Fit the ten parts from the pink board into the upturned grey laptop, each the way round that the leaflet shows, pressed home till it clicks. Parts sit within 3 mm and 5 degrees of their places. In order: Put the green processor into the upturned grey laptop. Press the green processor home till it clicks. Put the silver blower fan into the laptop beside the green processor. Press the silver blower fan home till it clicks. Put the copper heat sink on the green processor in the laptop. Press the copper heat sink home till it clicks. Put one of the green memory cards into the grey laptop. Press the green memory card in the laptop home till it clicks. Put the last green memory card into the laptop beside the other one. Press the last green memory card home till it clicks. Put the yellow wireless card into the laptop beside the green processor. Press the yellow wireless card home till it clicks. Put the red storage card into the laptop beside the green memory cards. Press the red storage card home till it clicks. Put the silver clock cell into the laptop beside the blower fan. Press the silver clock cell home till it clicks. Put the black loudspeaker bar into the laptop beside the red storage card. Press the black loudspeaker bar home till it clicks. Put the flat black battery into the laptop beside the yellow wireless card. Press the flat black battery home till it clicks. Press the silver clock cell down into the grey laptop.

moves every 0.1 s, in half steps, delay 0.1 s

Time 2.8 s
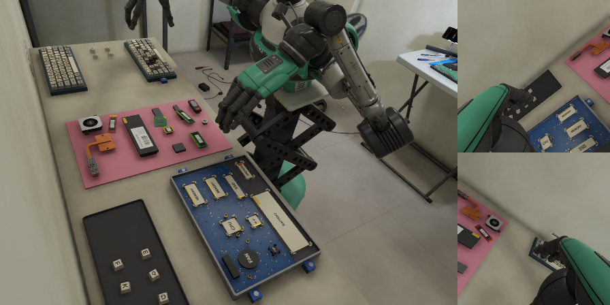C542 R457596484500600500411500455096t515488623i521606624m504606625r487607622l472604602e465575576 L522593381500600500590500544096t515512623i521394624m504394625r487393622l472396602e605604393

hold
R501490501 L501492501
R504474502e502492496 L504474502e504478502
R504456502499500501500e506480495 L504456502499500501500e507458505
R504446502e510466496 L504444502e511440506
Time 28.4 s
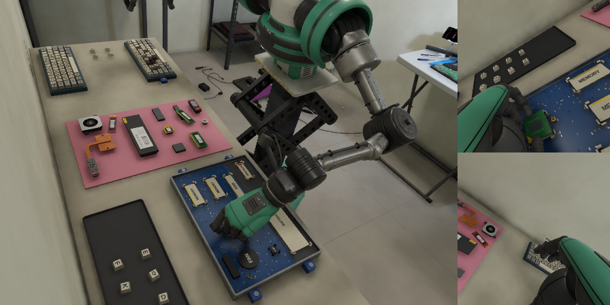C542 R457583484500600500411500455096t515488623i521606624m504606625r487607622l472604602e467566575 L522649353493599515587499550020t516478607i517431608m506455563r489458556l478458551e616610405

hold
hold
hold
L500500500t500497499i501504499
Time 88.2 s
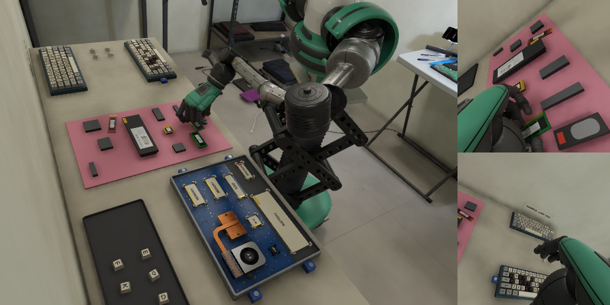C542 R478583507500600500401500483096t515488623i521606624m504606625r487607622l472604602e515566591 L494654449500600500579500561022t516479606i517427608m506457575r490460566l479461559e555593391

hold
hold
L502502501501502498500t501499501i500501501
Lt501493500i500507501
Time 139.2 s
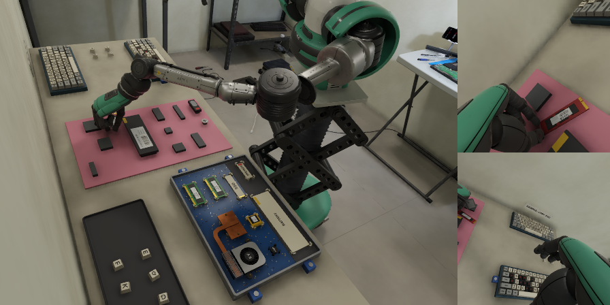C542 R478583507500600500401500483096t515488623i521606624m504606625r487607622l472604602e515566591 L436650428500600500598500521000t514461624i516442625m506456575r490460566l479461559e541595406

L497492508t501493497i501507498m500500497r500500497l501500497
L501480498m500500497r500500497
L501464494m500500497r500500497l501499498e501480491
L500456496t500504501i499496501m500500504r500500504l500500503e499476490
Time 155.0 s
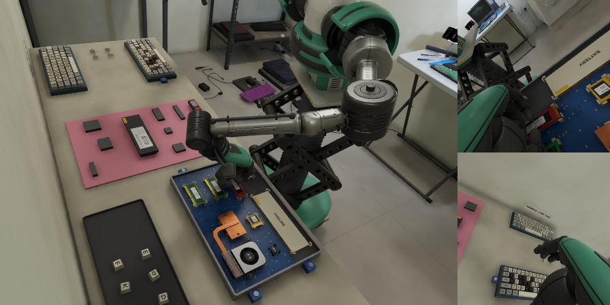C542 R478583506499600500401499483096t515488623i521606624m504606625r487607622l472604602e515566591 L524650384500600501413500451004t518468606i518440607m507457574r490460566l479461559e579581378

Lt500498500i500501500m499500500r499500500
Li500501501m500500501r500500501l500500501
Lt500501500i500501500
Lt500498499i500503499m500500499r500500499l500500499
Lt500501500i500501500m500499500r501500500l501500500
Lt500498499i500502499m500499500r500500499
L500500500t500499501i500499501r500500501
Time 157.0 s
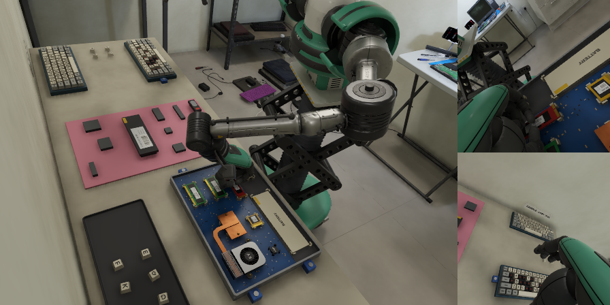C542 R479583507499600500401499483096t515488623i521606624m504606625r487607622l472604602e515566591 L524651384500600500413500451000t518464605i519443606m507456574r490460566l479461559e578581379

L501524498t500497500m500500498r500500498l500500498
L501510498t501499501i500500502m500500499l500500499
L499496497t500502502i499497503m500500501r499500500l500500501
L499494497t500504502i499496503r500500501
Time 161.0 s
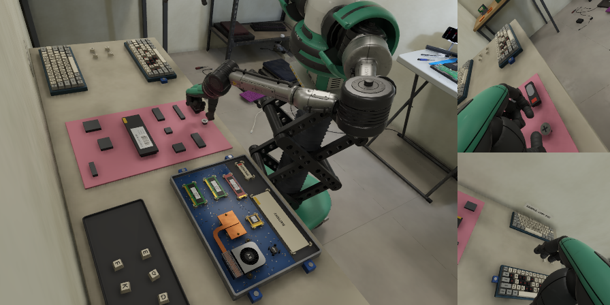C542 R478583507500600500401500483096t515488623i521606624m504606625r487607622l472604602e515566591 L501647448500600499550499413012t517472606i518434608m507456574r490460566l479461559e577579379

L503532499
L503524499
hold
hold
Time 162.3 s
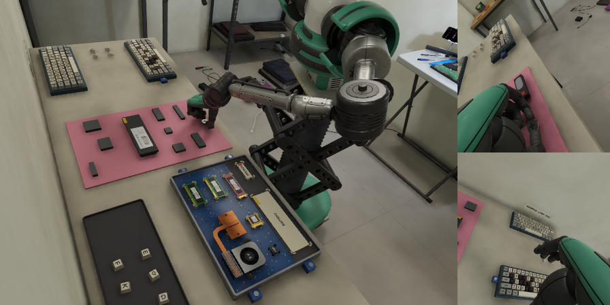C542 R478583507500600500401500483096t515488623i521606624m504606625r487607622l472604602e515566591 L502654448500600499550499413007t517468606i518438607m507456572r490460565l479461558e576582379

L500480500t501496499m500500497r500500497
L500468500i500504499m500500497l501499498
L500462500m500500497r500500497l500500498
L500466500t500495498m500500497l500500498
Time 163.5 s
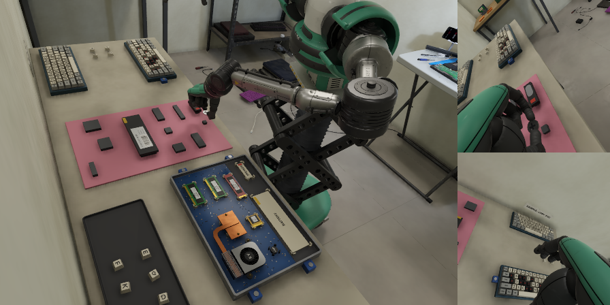C542 R478583507500600500401500483096t515488623i521606624m504606625r487607622l472604602e515566591 L502645448500600499550499413007t517468607i518439608m507455563r490458557l478459551e578579379

L508420484
L517420457499500497500
L531442423
L541468396498500496500
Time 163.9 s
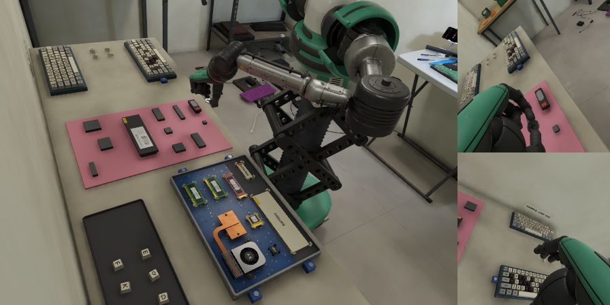C542 R478583507500600500401500483096t515488623i521606624m504606625r487607622l472604602e515566591 L505629442501600499550499413007t517468607i518439608m507455563r490458556l478459551e587577377

L548488384
L549498382498500496500
L548500381499500494500
L548500381e564508507
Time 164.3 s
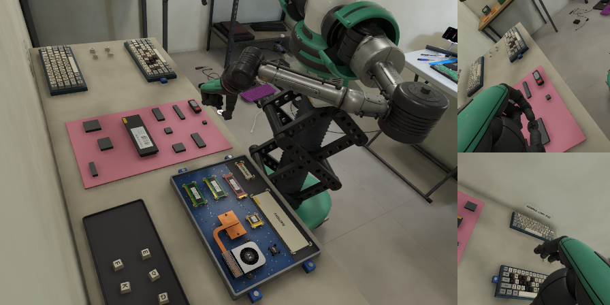C542 R478583506500600500401500483096t515488623i521606624m504606625r487607622l472604602e515566591 L513627422502600499550498413007t517468607i518439608m507455563r490458556l478459551e601578376

L549502380498500496500e556510509
Re499504497 L549502380498498496500e546512510
L548500381498500496500e535508508
L548500381498500496500e525504506
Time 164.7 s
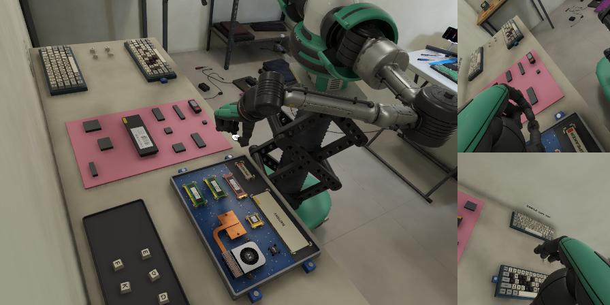C542 R478584507500600500401500483096t515488623i521606624m504606625r487607622l472604602e515567591 L523627397504600498550497414007t517468607i518439608m507455563r490458556l478459551e613580378

L550502381497500493500e514502504
L548500381e506502501
L548500381498500496500t501494497r500499500
L548502381498500496500
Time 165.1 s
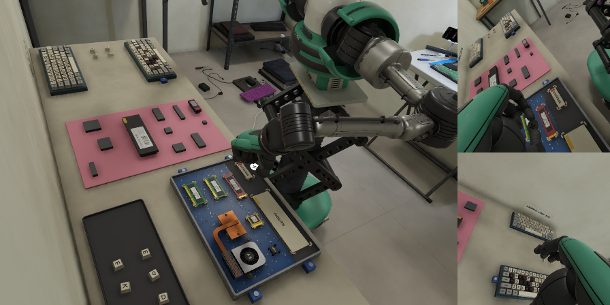C542 R478583507500600500401500483096t515488623i521606624m504606625r487607622l472604602e515566591 L533626373506600498550495414007t517468607i518439608m507455563r490458556l478459551e617580379

L546504383498500496500
L543520397498500496500
L534544418498500496500
L523566444
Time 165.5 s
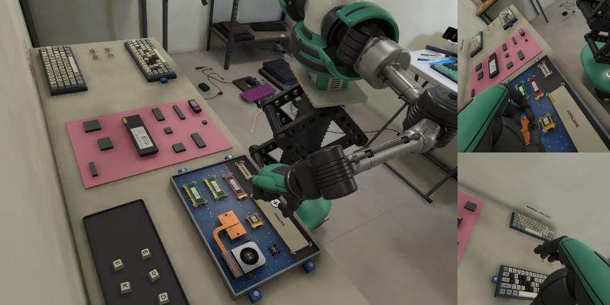C542 R478583507499600500401499483096t515488623i521606624m504606625r487607622l472604602e515566591 L543628350507600497550494414007t518468607i518439608m507455563r490457556l478459551e614579378

L511574471
L504568490497500498500
L501556498
L500538500
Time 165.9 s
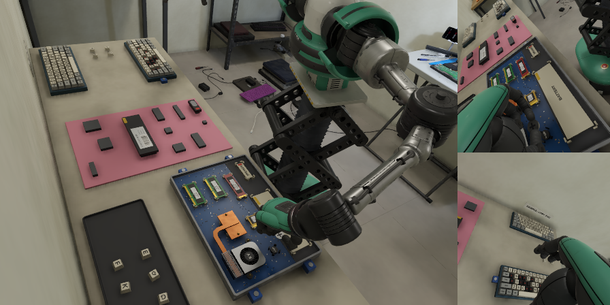C542 R478583506500600500401500483096t515488623i521606624m504606625r487607622l472604602e515566591 L546642342508600497550493414007t518468607i518439608m507455563r490457556l478459551e610580377

hold
hold
hold
L499506494500496500500
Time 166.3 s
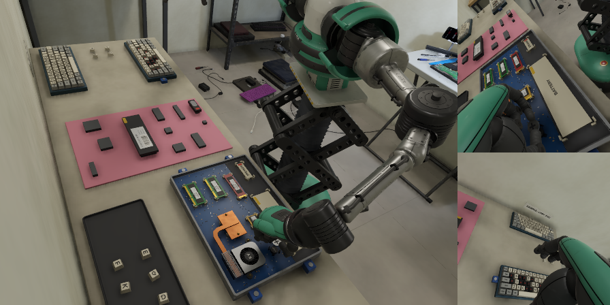C542 R478583507500600500401500483096t515488623i521606624m504606625r487607622l472604602e515566591 L546647342509600496550492414007t518468607i518439608m507455563r490457556l478459551e609580377

L499514490502494501500
L499516490
L499514494500498500500
L500512500
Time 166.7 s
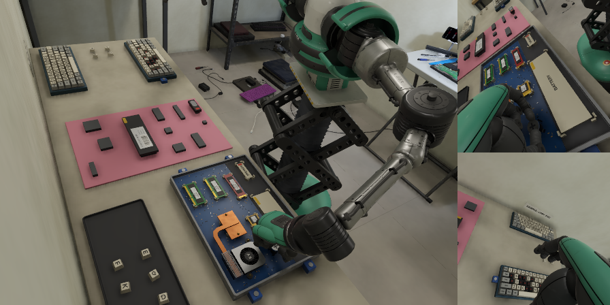C542 R478583506500600500401500483096t515488623i521606624m504606625r487607622l472604602e515566591 L546649341508600497553493415007t518468607i518439608m507455563r490457556l478459551e607580377

L502508501
hold
L500500500
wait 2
L500500500t501497498i500502499
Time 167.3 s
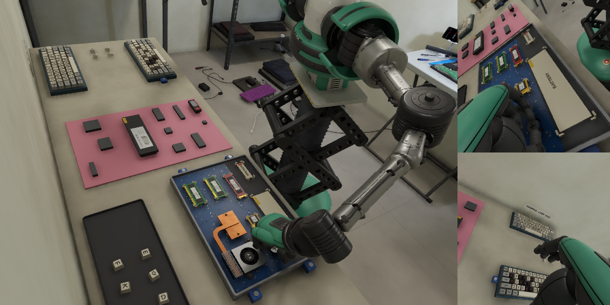C542 R478583507500600500401500483096t515488623i521606624m504606625r487607622l472604602e515566591 L546651341509600497553493416007t518468607i518439608m507455563r490457556l478459551e606580376

Lt499500500i500501500
Lt500501500i500499500
Lt500502500i500498500
Lt500503500i500497500
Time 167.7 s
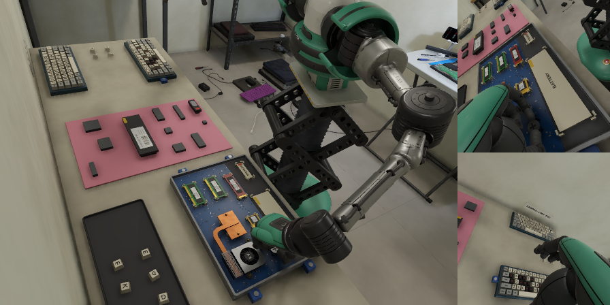C542 R478583507500600500401500483096t515488623i521606624m504606625r487607622l472604602e515566591 L546651341509600497553493416008t517469607i518438608m507455563r490457556l478459551e606580376

Lt500503500i500497500m500500501
Lt500503500i500497500m500501505r500500503l501502503
Li499498500m500501506r500502506l500502505
L500498500m500500506r500501504l500501504
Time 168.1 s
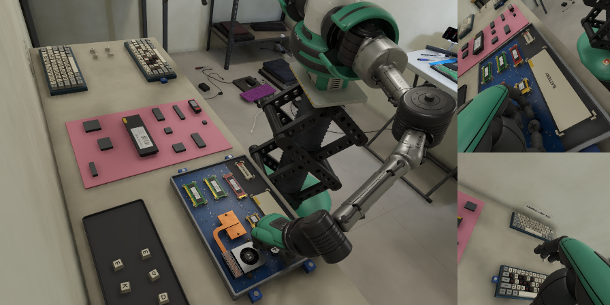C542 R478583507500600500401500483096t515488623i521606624m504606625r487607622l472604602e515566591 L546651341509600497553493416013t518473607i518434608m507456566r490457558l479460553e606580376

L500494500m499500506r500503504l500500502
L500492500t500495500i501505500m499501506r500501505l501500504
L502492501
L503496499503502507500i501505500
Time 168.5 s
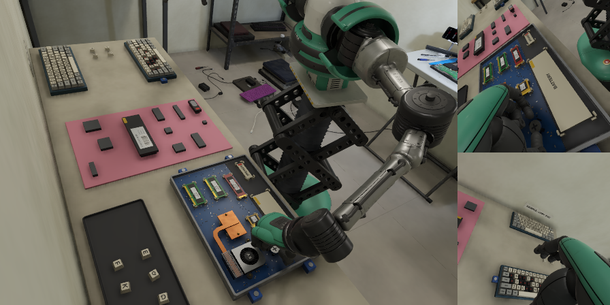C542 R478583507500600500401500483096t515488623i521606624m504606625r487607622l472604602e515566591 L546650341509600497553493416008t518470607i518437608m506457574r490460565l479461558e607580376

L502498497507506516500t500498500i500504500l500500501
L503500495506508518500t500498500
Lt500498500
Lt500501499i500502499
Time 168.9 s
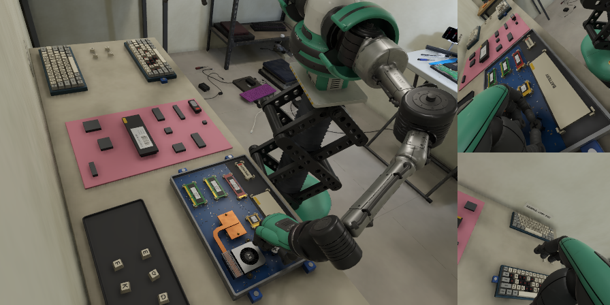C542 R478583506500600500401500483096t515488623i521606624m504606625r487607622l472604602e515566591 L546650340499600500550500413003t518467607i518441608m506457574r490459566l478461559e607580377

L499498502502500501500t500498498i500504498m500499498r500500498l501500499
Lt500496500i500502500m500499500r500501500l501500500
Lt500499500i500501500r500501500
Lt500500501m500500501r500500501l500500501
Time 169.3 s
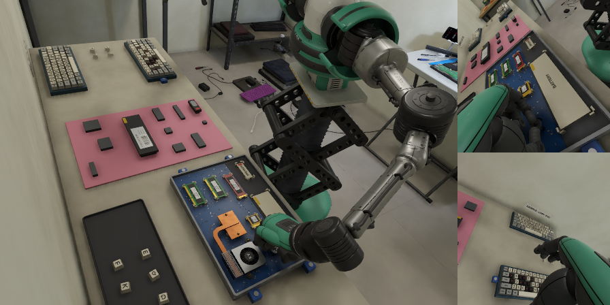C542 R478583507500600500401500483096t515488623i521606624m504606625r487607622l472604602e515566591 L546649340499600500550501413000t518464606i518443608m506456573r490460566l479461559e607580377

Lt500501500i500501500
L500502500t500498499i500503499m500500499r500499498l500500499
L500504500t500499500i500501500m500500501r500499500l501500500
L500508500t500498500i500499500m500500501r500500501
L502508501r500500501l500500501
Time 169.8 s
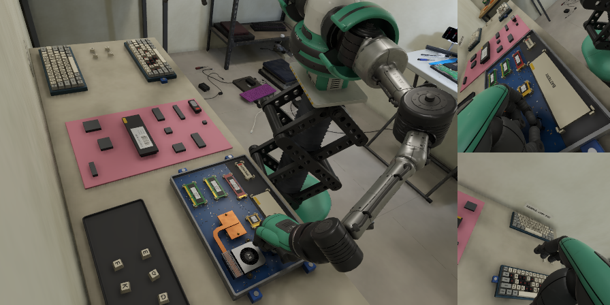C542 R478583507500600500401500483096t515488623i521606624m504606625r487607622l472604602e515566591 L546650340499600500550501413000t518464606i519444608m506457574r490459566l479461559e607580377

L502506501
Lt500501500
Lt500499499i500502500m500500499r500500499l500500499
Lt500497498i500504499m500500497r500500497l501500497
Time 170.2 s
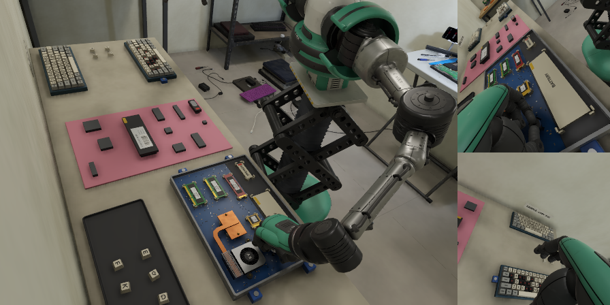C542 R478583507500600500401499483096t515488623i521606624m504606625r487607622l472604602e515566591 L546650340498600500550501413000t517463605i519444607m506457574r490459566l479461560e607580376

hold
L503508499m500500497r500500497l501499497
L503512499t501499501i500500501m500500497r500500497
L503518499t501500501i500499501m500500497r500500497l500500498
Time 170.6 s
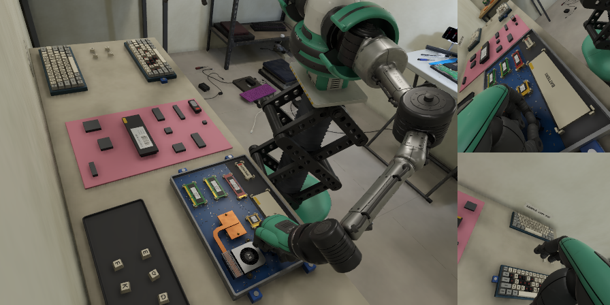C542 R478583507500600500401499483096t515488623i521606624m504606625r487607622l472604602e515566591 L545651341498600500550501413000t517460604i519447605m506457570r490460562l479460556e606580376

L501522498t500501502i499498502m500500497r500500497l500500498
L502524497i499497502m500499498r500499499
Lm500499500l500500501
L502516497t500502502m500500502r500499501
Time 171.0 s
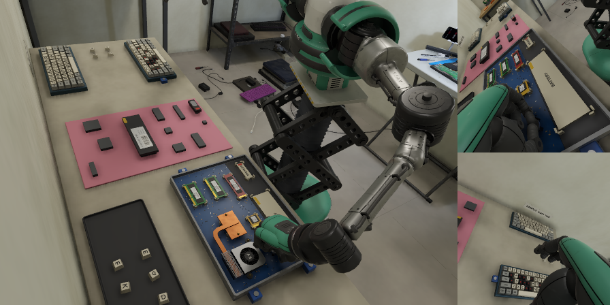C542 R479583507499600500401499483096t515488623i521606624m504606625r487607622l472604602e515566591 L545651341498600500550501414000t517460603i519447604m506456567r490459560l479460554e606581376

L504500498t500503503i499496504m500500502r500500502
L504492498t500505503i499494504m500499503r500502503l500500502
Li499494503m500499504r500502504
L500496500t500503501i499495502m500500502l500500502
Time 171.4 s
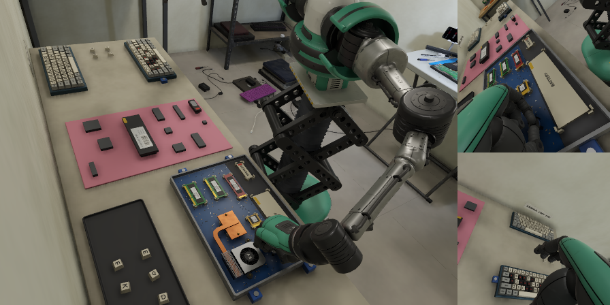C542 R478583506500600500401500483096t515488623i521606624m504606625r487607622l472604602e515567591 L546651340499600500550501413000t517464606i519443607m506456570r490460563l478460556e607580377

Lm500500502r500500502l500500502
Lr500499501
L500504500t500499500i500501500m500501502l501501502
L500510500t501496498i501504498m500501500r500499499l501500500
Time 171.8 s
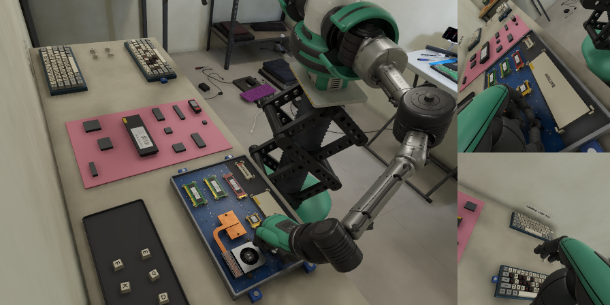C542 R478583507500600500401499483096t515488623i521606624m504606625r487607622l472604602e515566591 L546650340499600500550501413003t517466606i518440608m506456573r490460566l478460559e607580377

L502518501t501495498i501505498m500500497r500500497l501500497
L503522499m500500497l501500497
L505526496m500500497r500500497l500500497
L505532496m500500497r500500497l500500498
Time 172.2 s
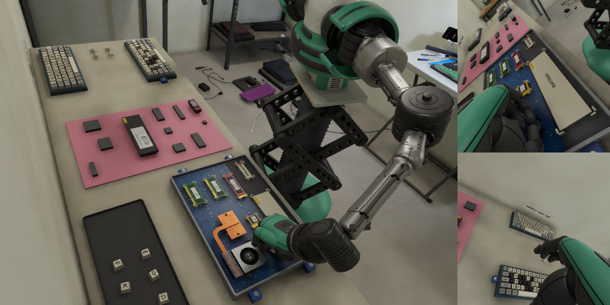C542 R478583507499600500401499483096t515488623i521606624m504606625r487607622l472604602e515566591 L545651341498600500550501413000t518462603i519443605m506456571r491460563l479461557e606580376

L506534494m500500497l500500498
L508534495m500500497r500500497l500499498
L508528495
L508516495m500500497r500499497l500499498
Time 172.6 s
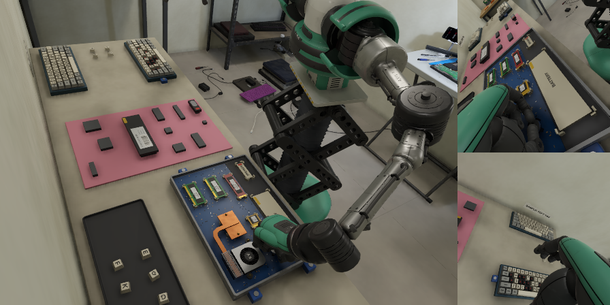C542 R479583508499600499401499483096t515488623i521606624m504606625r487607622l472604602e515566591 L545652341497600500550501414000t518462602i519443603m507456567r491460559l479460554e605581376

L506506494
L506496494
L505492496t500500501m500499498r499499499l500499499
L504494498t499505503i499497503m500500510r499500509l500502507
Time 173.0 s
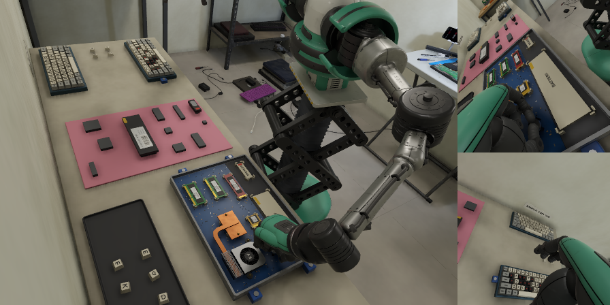C542 R478583507500600500401500483096t515488623i521606624m504606625r487607622l472604602e515567591 L546651340499600500550501413000t518461604i519444606m507456564r491459557l479459552e606581376

Lt499505502i499496502l501502508
hold
Lr500500502l500500502
hold
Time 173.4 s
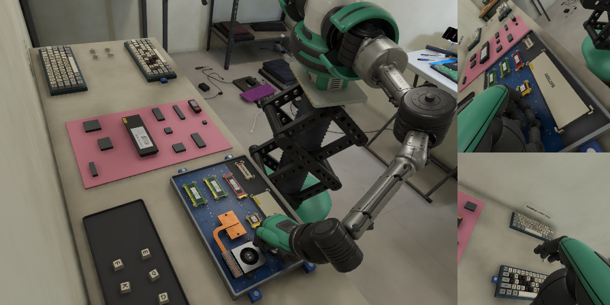C542 R478583507499600500401499483096t515488623i521606624m504606625r487607622l472604602e515566590 L546650340499600500550501413002t517465606i518440608m507456574r490459566l479461560e607580376

hold
L500502500
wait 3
L500480500
L500456500
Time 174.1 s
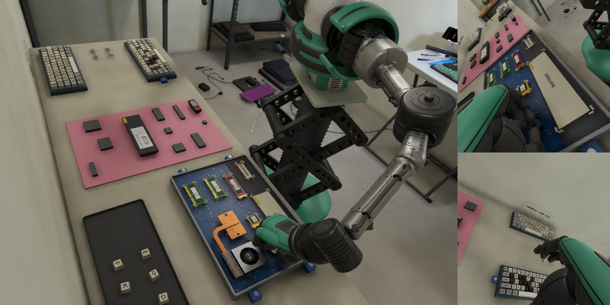C542 R478583507500600500401500483096t515488623i521606624m504606625r487607622l472604602e515566591 L546650340499600500550501413002t517466606i518441608m507456574r490460566l478461560e607580376

L499426502
L496408510500496500500t500503500i499497500
L486408534500488500500t500508501i499492500
L474424561500478500500t500509502i499492500
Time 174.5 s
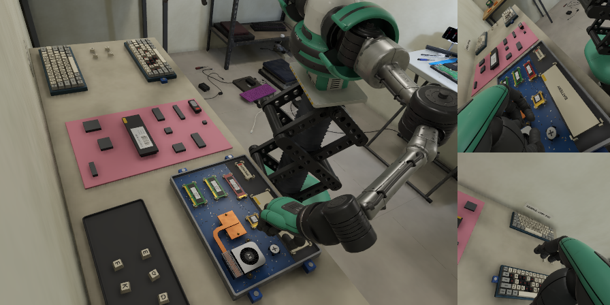C542 R478583507500600500401500483096t515488623i521606624m504606625r487607622l472604602e515566591 L545635342498600500552501414005t517467606i518439608m507456574r490460566l478461560e611579377

L464454586500470500500t500506501
L459482597500464500500t500502499
L457498603500462500500e551504517
L456502605502462501500e542504516
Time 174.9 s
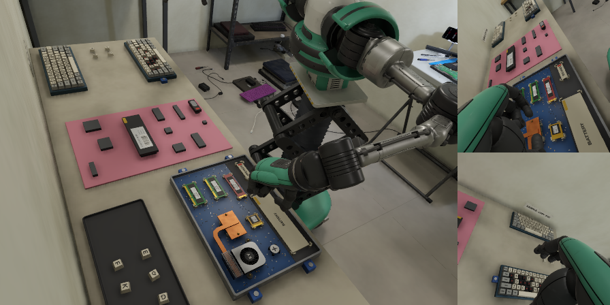C542 R478583507500600500401500483096t515488623i521606624m504606625r487607622l472604602e515566591 L538627359499600499569500428016t517474607i517432608m507456574r490460566l478461560e622578380

L455500604502464501500e528500512
L457504603502464501500
L455502604502464501500
L455498604502462501500
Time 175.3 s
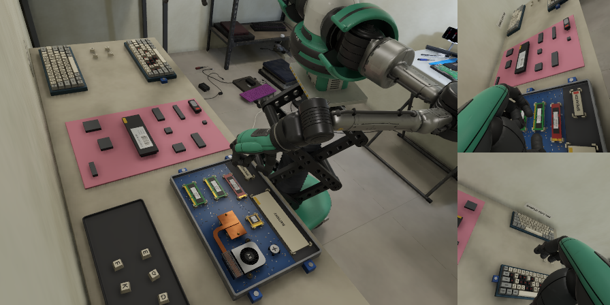C542 R478584507500600500401500483096t515488623i521606624m504606625r487607622l472604602e514567590 L528627380500600499585500448016t517474606i517432608m507456574r490460566l478461560e628578383

L456500605502462501500
L457500603501462503500
L457500603502462501500
L455500604502462501500
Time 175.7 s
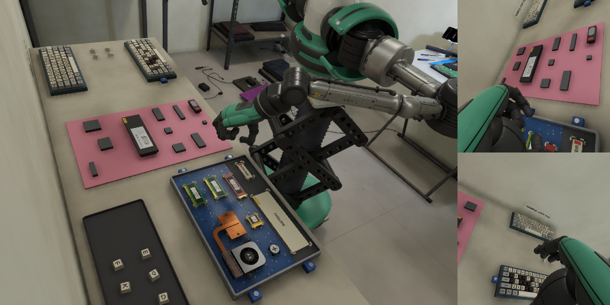C542 R478583507499600500401499483096t515488623i521606624m504606625r487607622l472604602e514567590 L519627402500600499596500472016t517474606i517432608m507456574r490460566l479461560e626576382

L455500604502462501500
L455498604502462501500
L456498602502462501500
L456498602502462501500e360518494
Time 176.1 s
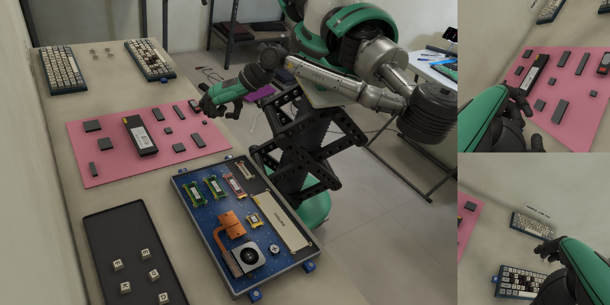C542 R478583507499600500401499483096t515488623i521606624m504606625r487607622l472604602e514567590 L509627426501600499600499502016t517474606i517432608m507456574r490460566l478461560e602579376

L457500603502462501500e348512510
L455498604499462502500
L456502605500462500500
L456502605502464501500
